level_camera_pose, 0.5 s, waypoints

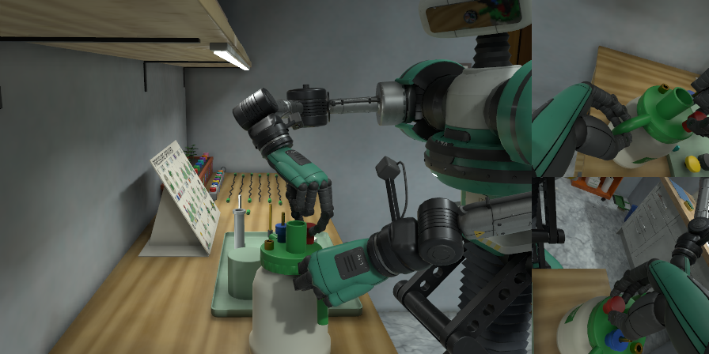R 75 248 802, 0 100 1, 79 0 -61, 16, tips 15 32 123, 25 62 125, 5 62 125, -10 43 57, -22 41 51. L 85 295 690, -9 58 81, 96 -17 23, 11, tips 15 -34 124, 25 -60 126, 6 -60 125, -10 -43 56, -22 -42 51. Base. Camera 474, 0 20 98, 100 -1 0
R519562450500600501579500439016t500500500i500500500m500500500r500500500l500500500 L521574423491558581596483523011t500500500i500500500m500500500r500500500l500500500 B500500500

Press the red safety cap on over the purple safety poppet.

R519567451500600501579500439001t509553462i494468483m499471482r500499500 L521574423491558581596484523000t504469485i496519492m499515492r500501500
